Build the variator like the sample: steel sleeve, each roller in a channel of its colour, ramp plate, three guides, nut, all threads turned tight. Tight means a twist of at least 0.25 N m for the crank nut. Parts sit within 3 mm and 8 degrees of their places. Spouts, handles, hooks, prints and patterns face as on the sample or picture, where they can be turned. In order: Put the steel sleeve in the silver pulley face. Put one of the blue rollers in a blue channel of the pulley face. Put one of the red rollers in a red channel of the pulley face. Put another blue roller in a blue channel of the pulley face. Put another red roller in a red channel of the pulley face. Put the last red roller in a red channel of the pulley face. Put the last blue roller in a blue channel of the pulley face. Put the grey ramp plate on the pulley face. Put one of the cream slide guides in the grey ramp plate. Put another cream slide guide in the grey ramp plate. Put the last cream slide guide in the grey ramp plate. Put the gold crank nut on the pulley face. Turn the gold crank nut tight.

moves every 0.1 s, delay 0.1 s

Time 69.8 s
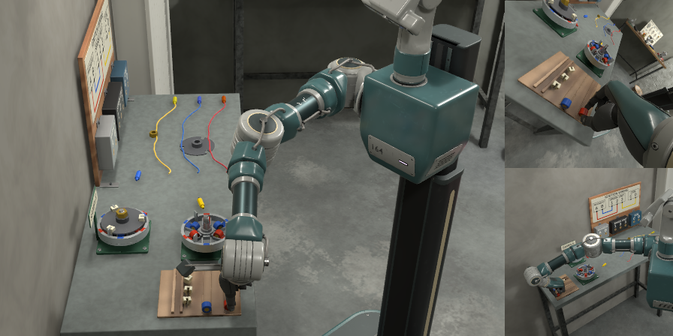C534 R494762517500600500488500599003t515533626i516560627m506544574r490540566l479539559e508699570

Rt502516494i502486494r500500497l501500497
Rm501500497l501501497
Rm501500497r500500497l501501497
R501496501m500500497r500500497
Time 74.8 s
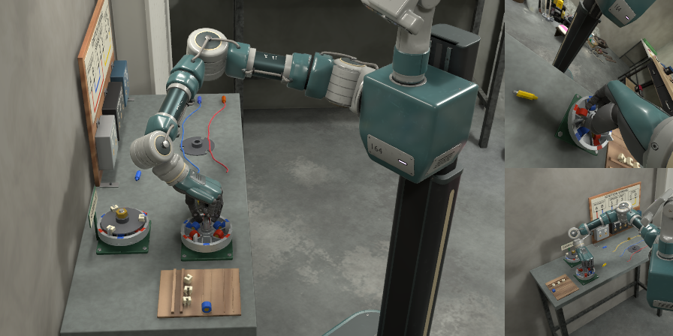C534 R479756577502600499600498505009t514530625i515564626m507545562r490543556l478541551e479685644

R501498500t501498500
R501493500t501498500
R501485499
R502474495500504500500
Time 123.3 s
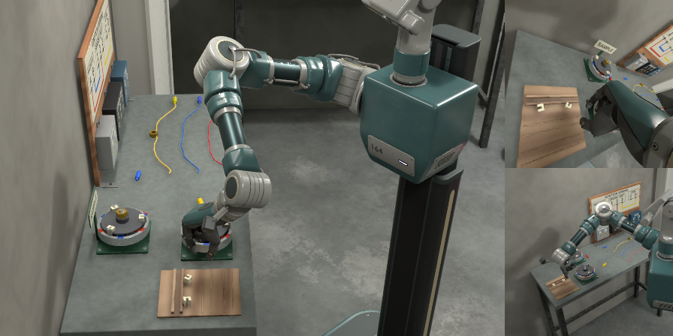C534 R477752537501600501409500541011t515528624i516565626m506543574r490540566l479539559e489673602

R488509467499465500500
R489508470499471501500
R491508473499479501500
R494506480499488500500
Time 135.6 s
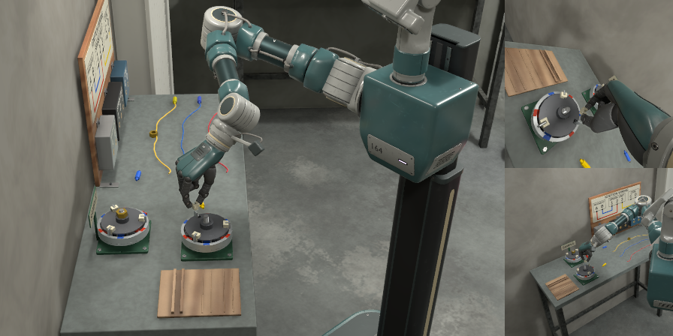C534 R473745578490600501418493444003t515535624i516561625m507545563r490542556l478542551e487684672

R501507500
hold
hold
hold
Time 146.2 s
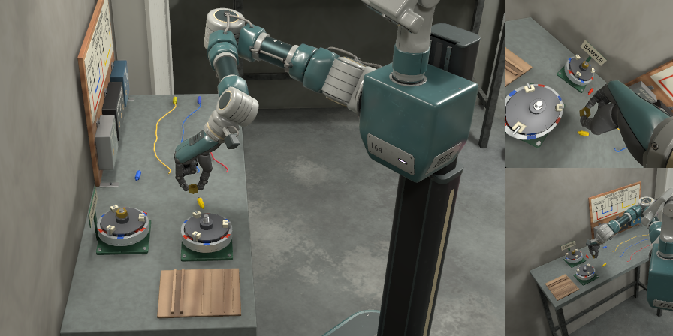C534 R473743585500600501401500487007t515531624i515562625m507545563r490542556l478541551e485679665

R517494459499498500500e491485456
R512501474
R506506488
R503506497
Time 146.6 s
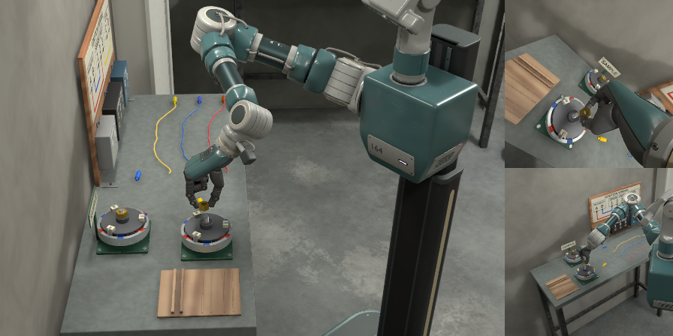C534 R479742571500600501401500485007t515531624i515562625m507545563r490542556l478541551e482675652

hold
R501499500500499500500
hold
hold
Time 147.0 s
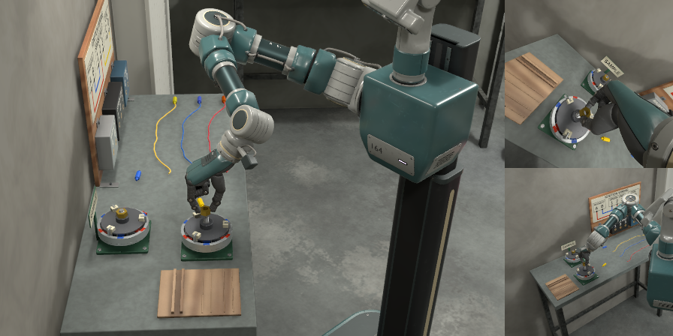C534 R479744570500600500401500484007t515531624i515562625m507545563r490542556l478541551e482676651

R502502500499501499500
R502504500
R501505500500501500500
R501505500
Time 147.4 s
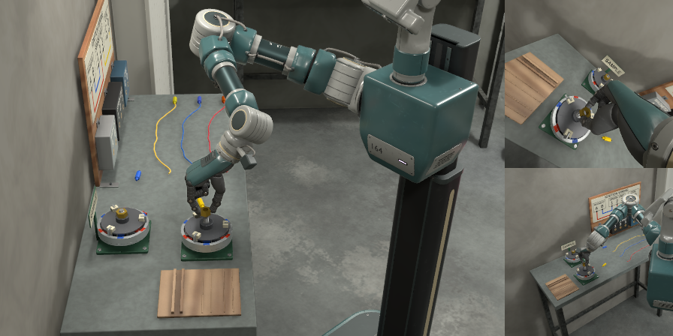C534 R479744570501600500401501485007t515531624i515562625m507545563r490542556l478541551e482676651

R502504500
R502504500
R502506500
R501506500
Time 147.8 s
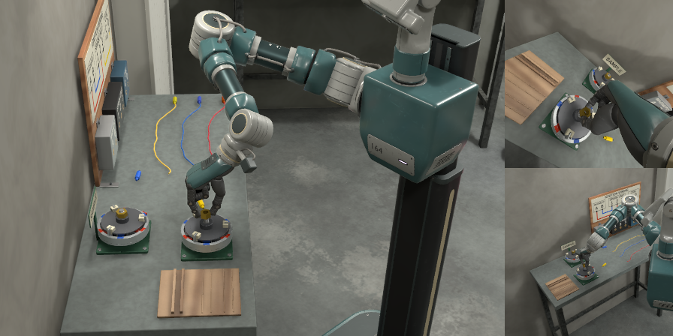C534 R480747570501600500401501485007t515531624i515562625m507545563r490542556l478541551e481677651

R501504500
R501503500
R501502500
hold
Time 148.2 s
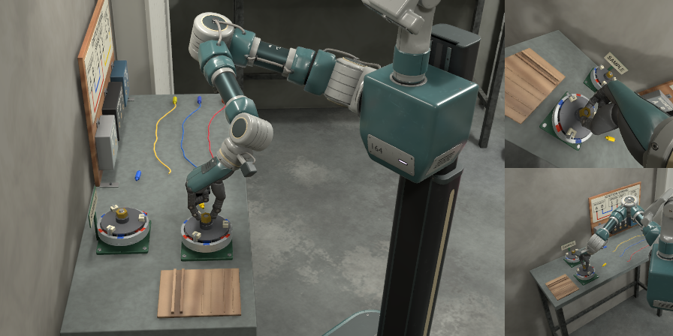C534 R480749570501600500401501485007t515531624i515562625m507545563r490542556l478541551e481678650

hold
R501500500500512500500
R501500500500525500500
R501500500500538500500e498496465
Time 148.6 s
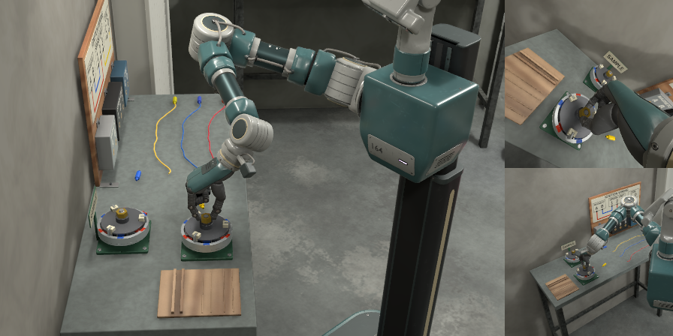C534 R480749570501600500400501492008t515531624i515562625m507545563r490542556l478541551e481678648

R501500500500549500500
R502500500501554500500e503493454
R502500500501555500500e506488459
R502499500501556501500e508488465
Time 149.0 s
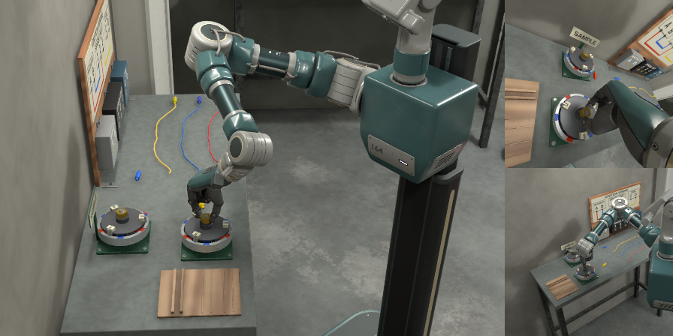C534 R480749570501600499417502555008t514531624i515562625m507545563r490542556l478541551e481676631

R502499500500556501500
R502499499500555500500e501506484
R501499499500555499500
R501500499500555500500
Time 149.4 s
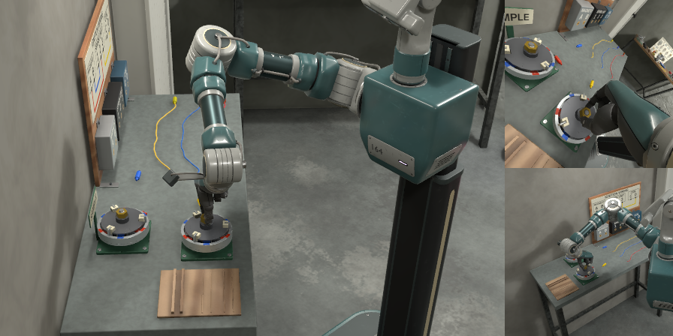C534 R479749570500600499494501600007t514531624i515562625m507545563r490542556l478541551e482675620

R501499499500555500500
R501499499500555500500e496507512
R501499499500555500500
R501499499500555500500
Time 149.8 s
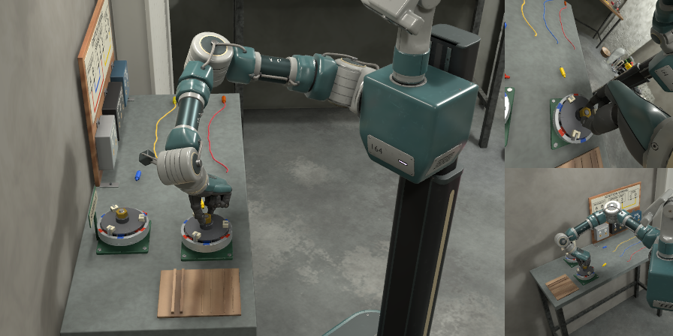C534 R479749570499600500562500579007t514531624i515562625m507545563r490542556l478541551e481678622

R501499499499555500500
R501499499499555500500
R501499500499555500500
R501499500499555500500
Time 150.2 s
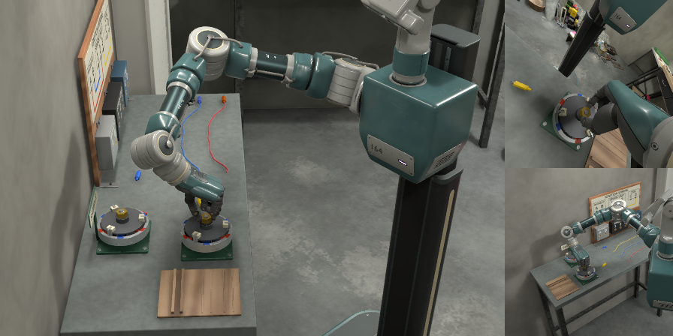C534 R479749569500600501600500508007t515531624i515562625m507545563r490542556l478541551e479680636

R501499500500555500500
R501499500500555501500e509505549
R501500500500552501500t502513496i502487496r500501500
R501499500499541500500t501504499i501496499e509507533
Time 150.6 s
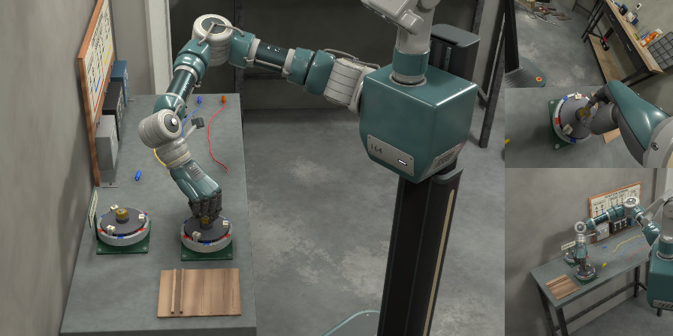C534 R479749569500600501574501433007t515531624i515562625m507545563r490542556l478541551e482681657

R501499499499528500500t500499500i500501500r500499500
R501499499500514500500t500499500i500501500r500499500
Rt500499500i499502500
Rt500498500i499502500
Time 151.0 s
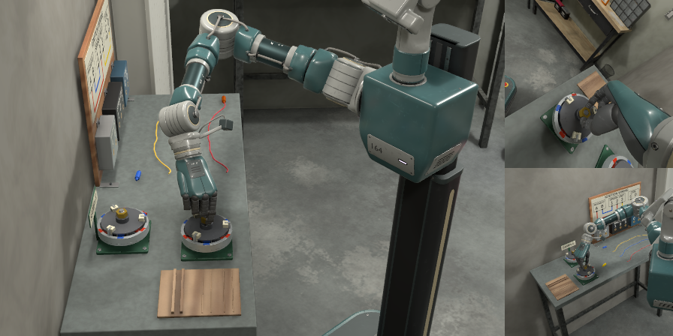C534 R479749569500600500538500407010t514529624i515564626m507545563r490542556l478541551e485682667

R502500500500500500500t501495500i500506500m500500502r500500501l500499501
Rt501494500m500501504r500499502l501498503
Rt500496500m500500505r500499506l501498505
Rt500499500m499500506r500499504
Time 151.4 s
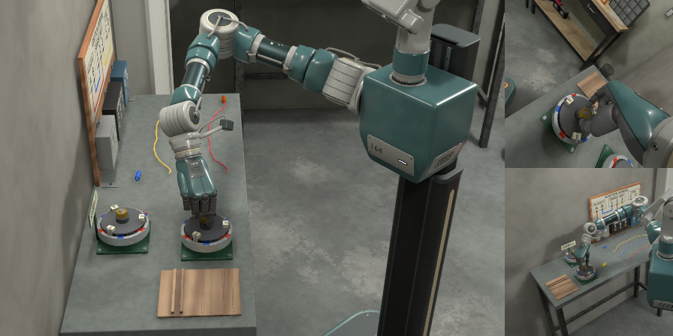C534 R479749569500600500538500407018t515524625i515569626m507545565r490541557l478540552e485682667

R501500501500492500500m499499505r500500503
R502500501500480500500r500500502l500500502
R502500500500466500500m500500502r500500502
R502499500500453500500m500500502r500500502l500500502
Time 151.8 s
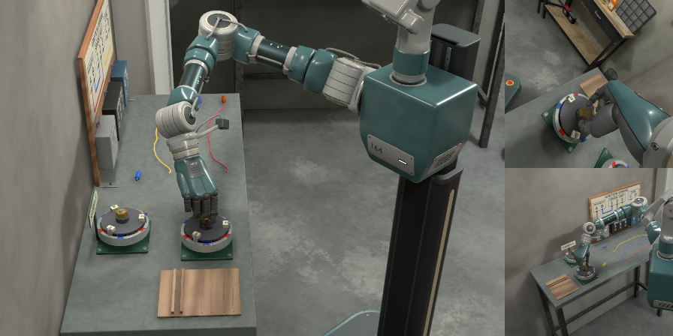C534 R479749570500600500550500413019t515523625i515570626m506544571r490540562l479539556e484683665

R501499500500446500500r500500502
R501499500500444500500r500500502l501500502
R502499500500444500500m500499501r500500502
R502499501500444500500e497499452
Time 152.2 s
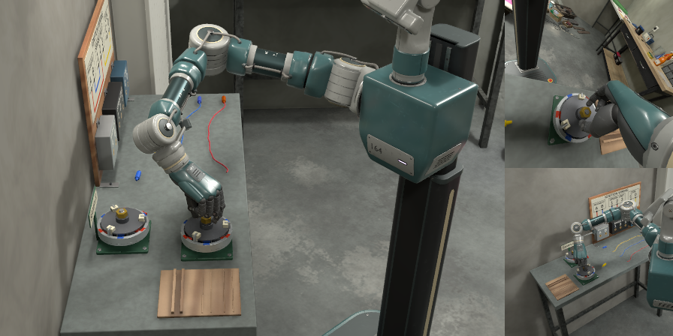C534 R479749570500600500596500471019t515523625i515570626m506544573r490540565l479539559e479685648

R501500501500445500500
R501500501500445500500m500500501
R501500501501444501500e504495466
R501499500501444502500e507484470
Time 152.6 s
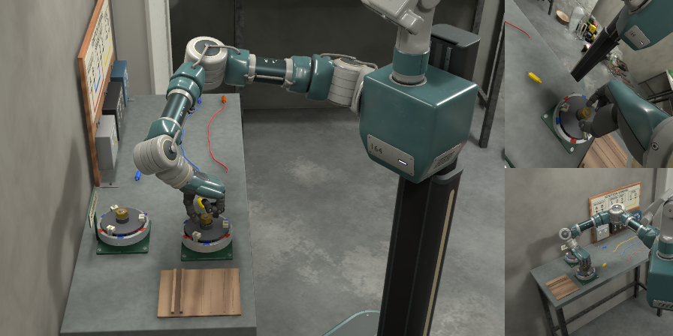C534 R479749570501600499586500550018t515523625i515570626m506543574r490540566l479539560e479685630

R501499500500445501500e510474476
R500499501500445501500e510473484
R500499501500444501500
R500499500500444501500
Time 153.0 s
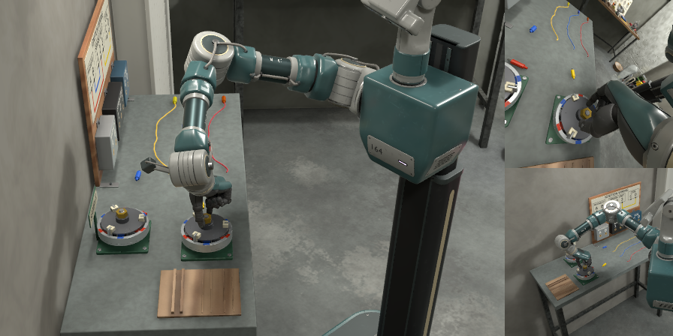C534 R479749570500600499521501598019t515523625i515570626m506543574r490540566l479539560e482676620

R500500500500445500500
R501499500500446500500e501490516
R502499499500445501500
R502499499500445501500
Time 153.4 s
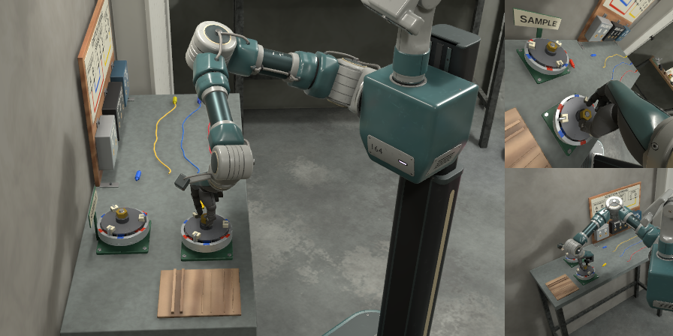C534 R479749570501600499442501581019t515523625i515570626m506543574r490540566l479539560e483672624

R501500500500445500500
R501500500500445500500
R501499499500445500500
R502499499500445500500e501525561
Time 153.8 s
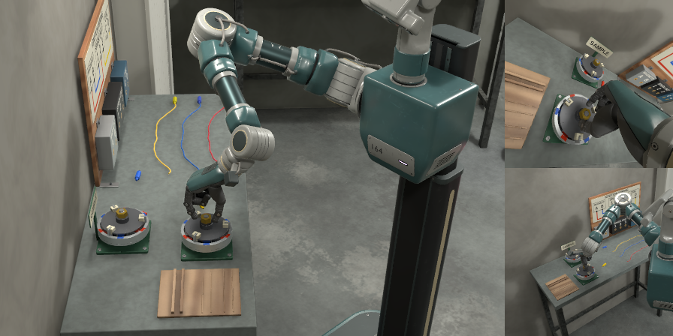C534 R479749570501600500401501512019t515523625i515570626m506543574r490540566l479539560e482671641

R502499499500447500500
R501500500500449500500
R501499499499456500500t500506500i500494500
R500499499499467500500e507519528
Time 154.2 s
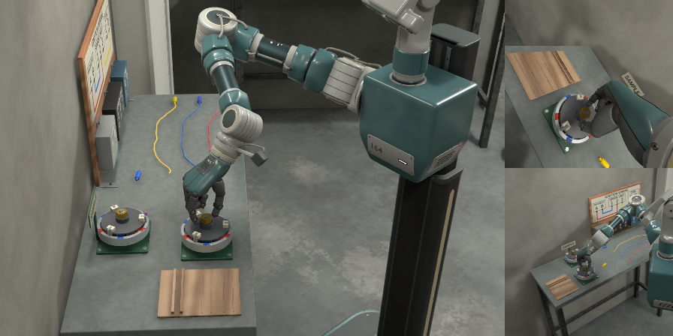C534 R480749570501600501422501437019t515523625i515570626m506543574r490540566l479539560e484680664

R500499499499480500500i500494500
R500500500t500505500i500494500
R501500500500498500500t500500499i500494500
R501500500i501493500
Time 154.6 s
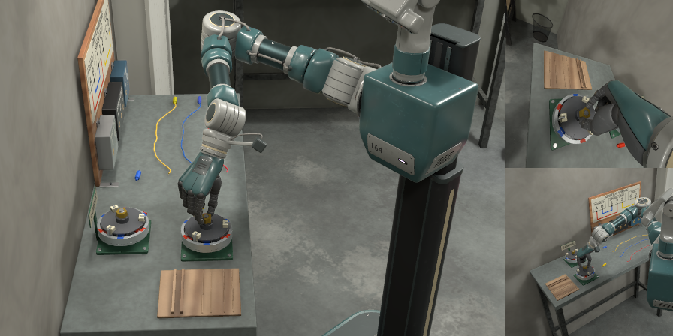C534 R480749569500600500447500415009t515528625i515563626m506543574r490540566l479539560e486685671

Rt500506498i501494498m500500499
Rt501514497i502489496m500500497r500500498l500500498
R502500501500507500500t501520495i502484493r500500497
R501500501500518500500i502483494m500500497l501500497
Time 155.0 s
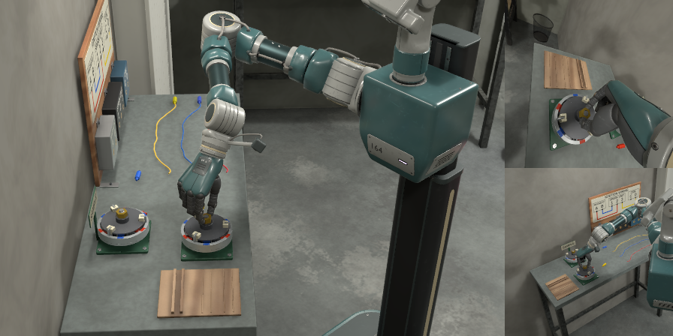C534 R479749569500600500448500415008t516529624i516561626m506544573r490540566l479539559e486685671

R501500500500531500500m500500497r500500497e493499481
R501500500500544500500i503482493m500500497r500500497l501501497
R500500500500553500500m500500497
R500500500500556500500m500500497r500500497l500500498
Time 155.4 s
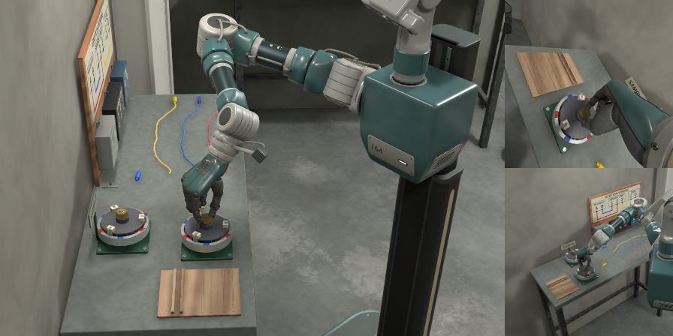C534 R479749570501600500417501445007t515530624i515561626m506544570r490540562l479539556e483684663

R501500500500556501500m500500497l500500498e492489444
R501500501501556501500i503484494m500500497r500501497l500500498
R501500501501556500500e501490449
R501500500501555500500t504518494m500500497r500501498l500501498e506483454
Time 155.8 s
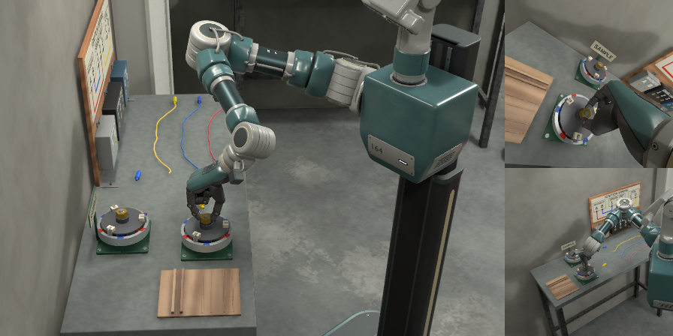C534 R479749570500600499403500524008t514529624i516560625m506544566r490540559l479540553e479680640

R501500500501555500500e509480460
R500499500500556500500e507490469
R501499500500556500500t505518495m500501499r499501499l500501499e504498478
R501500500500556500500e503499485
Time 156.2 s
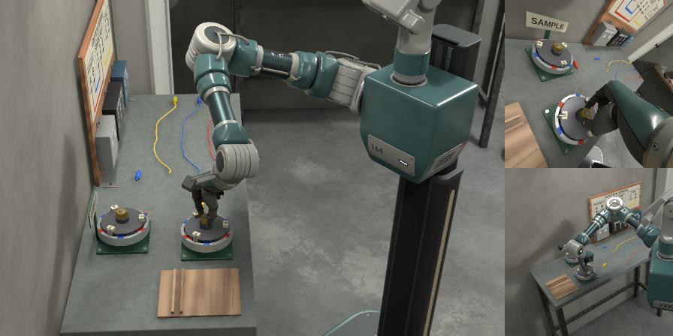C534 R479749570500600500452500588008t513529624i516560625m506544563r490541557l479541551e482674623

R500500500500556500500
R500499500499556500500
R500499500499556500500e496508509
R500499500499557500500t506518495r500501500
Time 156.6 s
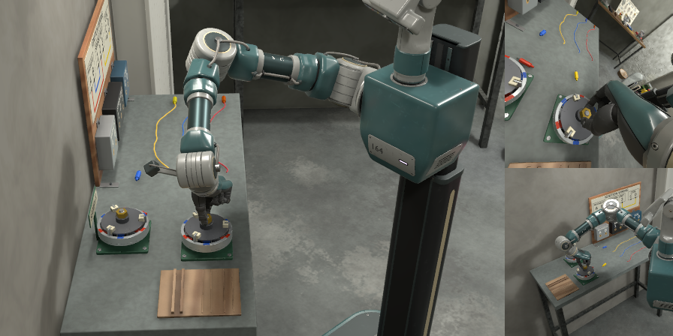C534 R479749570499600501532500595008t513530624i516560625m506545563r490542556l478541551e482676619

R500499500499557500500
R500499500499556500500
R500500500499556500500
R500499500499557500500
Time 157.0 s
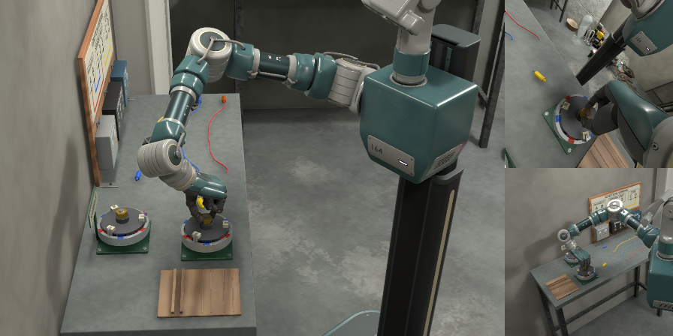C534 R479749570499600501591500541008t514530624i516561626m506545563r490543556l478541551e480678629

R500499500499557500500
R500500500499557500500e503508552
R500500500499557501500t506517495
R500499500499557501500e510510553
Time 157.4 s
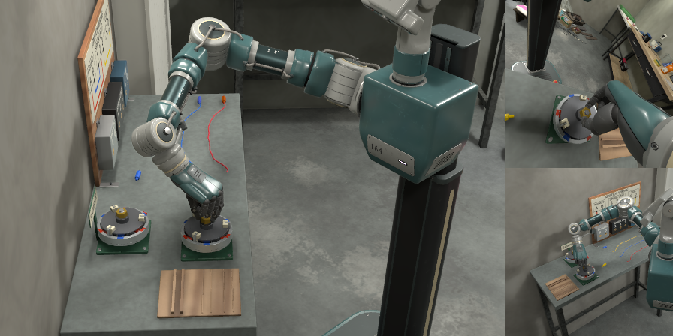C534 R480750570500600502592500460008t514531624i516561626m506545563r490543556l478541551e480680649

R501499500499549501500t503508498i501491497e510512543
R501499500498536500500t499500500i500499500
R501499500498522500500t499498500i500500499e505506516
Rt500498500i500501500
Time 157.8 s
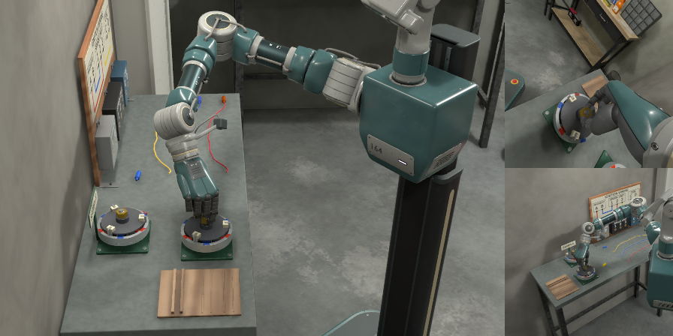C534 R480749570501600501542500409009t513530624i516563626m506545563r490543556l478541551e484683667

Rt501498500i500501500
Rt501497500i500502500
Rt501494500i500507500m500499504r500499502l500499503
Rt501496500i500506500m500499506r500498506
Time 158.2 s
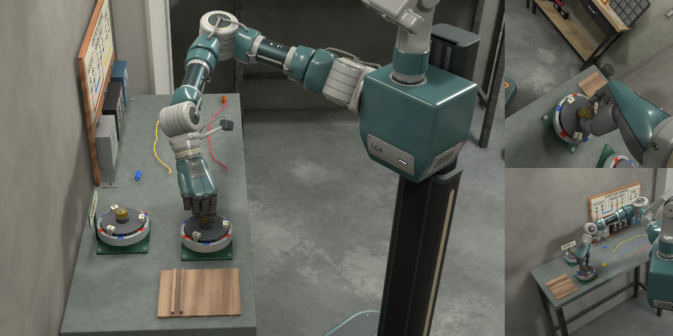C534 R479749569501600500538500407013t514527624i516565626m506545563r490543556l478541551e485684668

Rm500500506r500499505l501498506
R501499500500497501500m500500506l501499504
R501500500500487500500i499500499m500500505r500500502l500500502
R502500500500473500500m500499504r500500502l500500502
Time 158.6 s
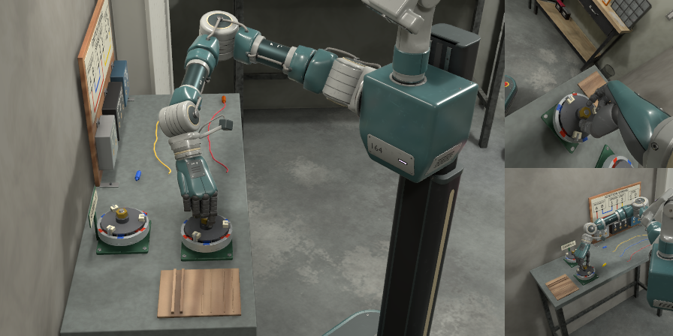C534 R479749570500600500545500411019t515524624i516571626m506544572r490541562l478540556e484684666

R502500500500460500500m500500502r500500502l501499502
R501499500500451500500m500500501r500500502l501499503
R501499500500448500500m500500501r500500502
R502499500500448500500e492500452
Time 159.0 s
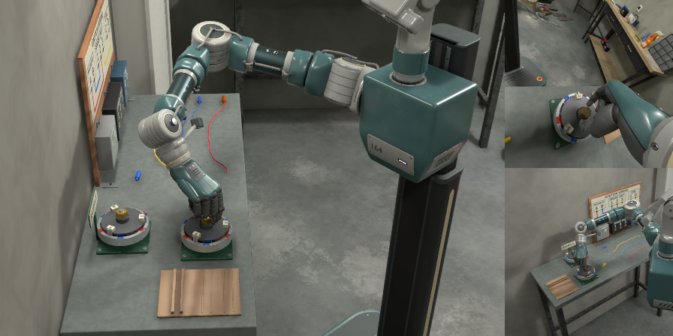C534 R479749570500600500587500450019t515524624i515571625m506544574r490541564l479539559e480686656

R502499500500448500500r500499501
R501500500500448500500
R501500501500448500500
R501500501501447501500e503494463
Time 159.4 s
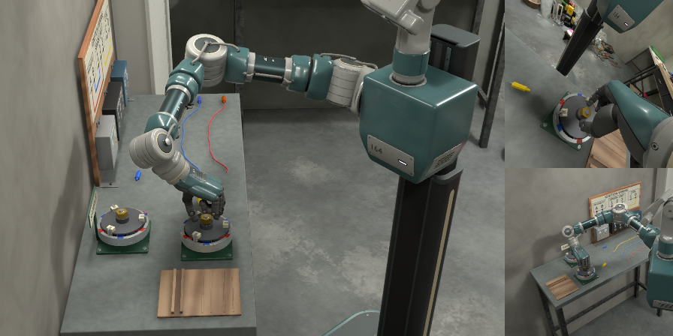C534 R479749570501600499597500525018t515524624i515571625m506543574r490540566l479539560e478686637

R501499501501447501500
R501499500500448501500e507483472
R500500500500448501500e509477478
R500499500500448501500e509477484
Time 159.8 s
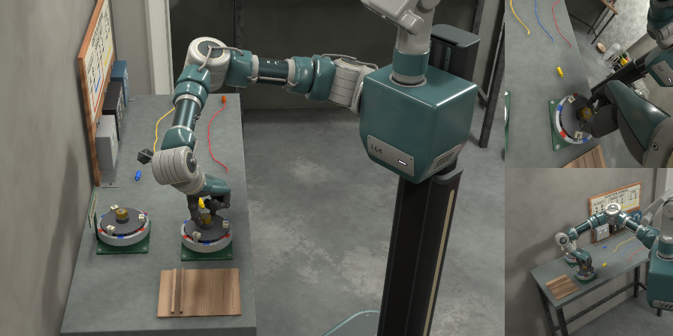C534 R479750570500600499542500591018t515524624i515571625m506543574r490540566l479539560e481679621

R501499500500448501500
R501499500500448501500
R500500501500448500500e501491508
R500500500500448500500
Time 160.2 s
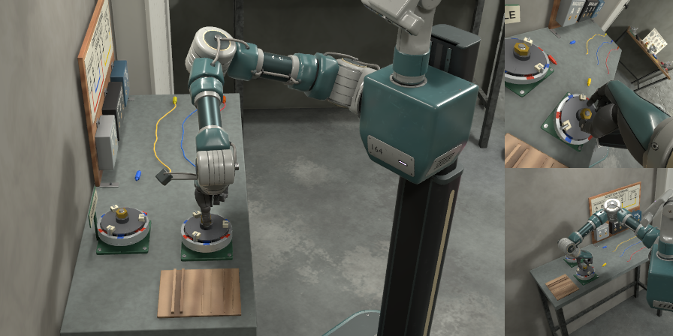C534 R479749570500600499475501597018t515524624i515571625m506543574r490540566l479539560e483675620

R501499500500449501500
R502499500500449501500
R502499499500448500500
R501500499501448500500
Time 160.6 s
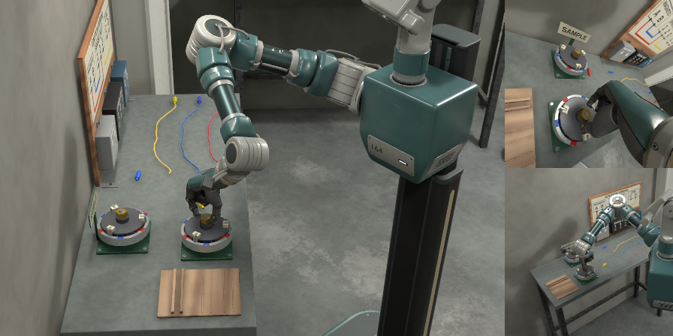C534 R479749570500600499414500552018t515523624i515571625m506543574r490540566l479539560e482671629

R501499499500449500500
R502499500500449500500
R502499500500448500500e503522558
R502500499500448500500
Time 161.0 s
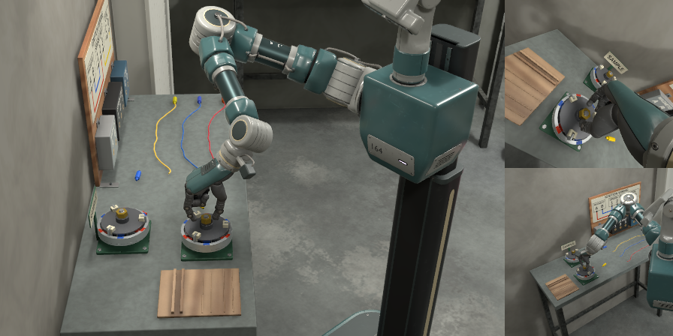C534 R479749570501600500403501477018t515524624i515571625m506543574r490540566l479539560e482673648

R501500499500450500500
R500500499499455500500t500503500i500498500
R500499499499465500500t500504500i500497500e508517528
R500499500499477499500t500504500
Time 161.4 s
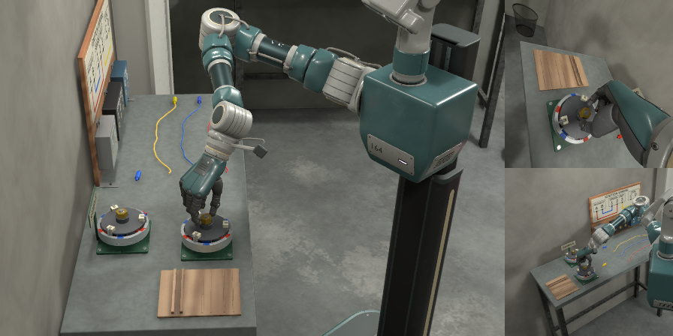C534 R480749569499600500445500416016t515526624i515570625m506543574r490540566l479539560e486684670

R500500500500489499500t500504500i500497500
R501500500500496500500t500504500i500497500
Rt500499500i500497500
Ri500497500
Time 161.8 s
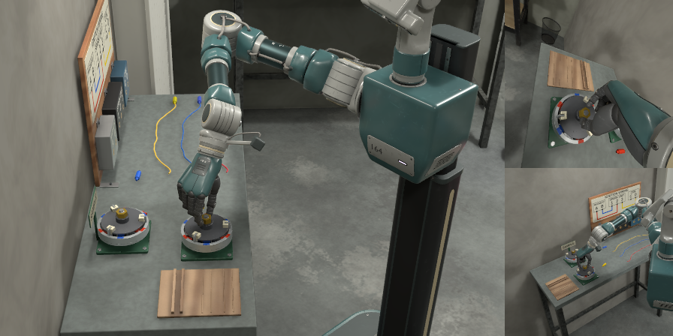C534 R479749569500600500455500411012t515528624i515567625m507543574r490540566l479539560e486685672

Ri500497500
Ri500497500
Ri500496500
R502500500
Ri500496500
Rt501504499i501497499
Rt501509498i501492497m500500498r500500498l500501498
Rt501515496i502487495m500500497r500500497l501500497
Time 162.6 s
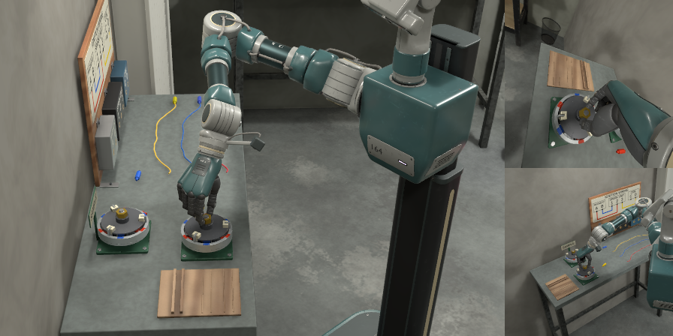C534 R479749569500600500454500411010t515528624i516562625m506543574r490540566l479539560e486685672

R501499500500507500500t501516496i502485495m500500497r500500497l501500497
R501499500500518500500m500500497r500500497l501500497
R501500500500531500500i503485495m500500497r500500497e493502484
R501500500500543500500m500500497r500500497l500500498
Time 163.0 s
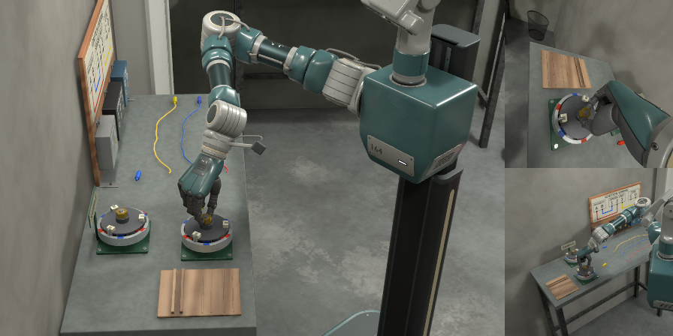C534 R479750569501600500439501421007t515530624i515561625m507544570r490540562l479539556e486685671

R501500500500550500500m500500497r500500497l500500498
R501500500500552501500
R501500500500553501500t503515496m500500497r500501497l500501498
R501500500500553500500e495489446
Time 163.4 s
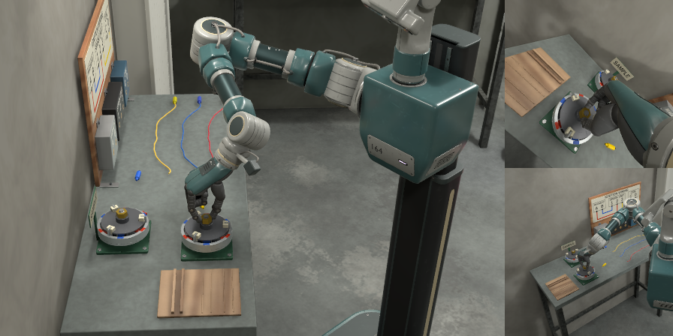C534 R479750570501600500402500482008t513529624i517560625m507544567r490540559l479539553e481682654

R501500500500552500500t505516495i501486495m500500497
R501500500501552500500r500501499l500501499e503487453
R501500500501553500500e506483458
R501499500501553500500t506517495i502487495m500501499r500501499l500501499e508484463
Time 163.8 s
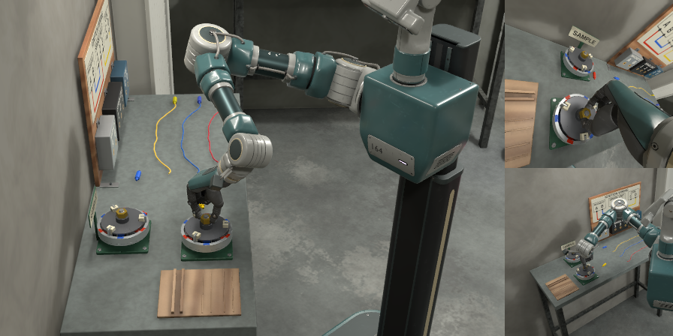C534 R479750570500600499417500556008t513529624i516560625m507544564r490541557l478541552e480678633

R500499500500553500500e505495473
R500500500500553500500e504498479
R500500500500553500500r499501499l500501500e504497485
R500499499500553500500
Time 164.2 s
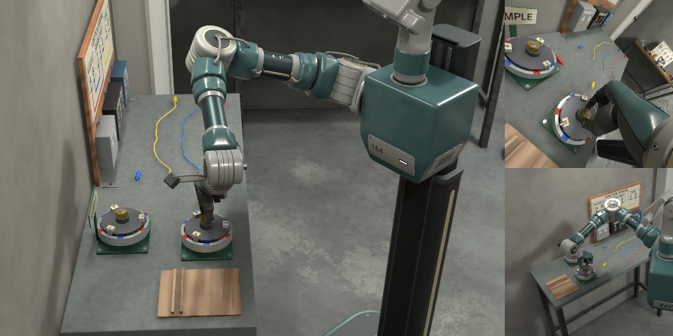C534 R479750570499600500481500598008t513529624i516560625m507545563r490542556l478541551e482674621

R500499499499553500500
R500500500499553500500e496508508
R500499500499553500500
R500499500499553500500t507515495
